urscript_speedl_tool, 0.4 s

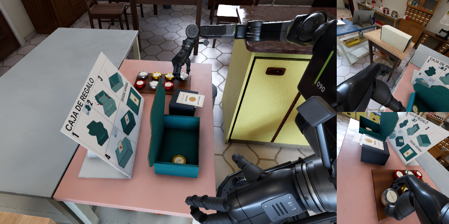R 67 653 914, 10 99 -10, -73 0 -69, 50, tips 15 15 124, 24 80 125, 7 79 125, -10 40 63, -21 39 56. L 79 351 172, -35 68 64, 75 -21 63, 96, tips 15 12 123, 21 -106 124, 4 -106 125, -13 -107 122, -28 -104 102. Base. Camera 687, -1 71 70, 100 2 0

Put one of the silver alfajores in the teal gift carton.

speedl(in_tool([0.060, 0.038, -0.151, -0.01, 0.00, 0.06]), a=5) # right
rq_move(164) # right
set_thumb([0.000, 0.000, 0.000]) # right
set_index([0.000, -0.003, 0.000]) # right
set_middle([0.000, 0.000, 0.000]) # right
set_ring([0.000, 0.000, -0.007]) # right
set_little([-0.001, 0.000, -0.004]) # right
speedl(in_tool([0.000, 0.001, 0.000, 0.00, 0.00, 0.00]), a=5) # left
rq_move(0) # left
set_thumb([0.000, 0.000, 0.000]) # left
set_index([0.000, 0.000, 0.000]) # left
set_middle([0.000, 0.000, 0.000]) # left
set_ring([0.000, 0.000, 0.000]) # left
set_little([0.000, 0.000, 0.000]) # left
set_base([0.000, 0.000, 0.000])
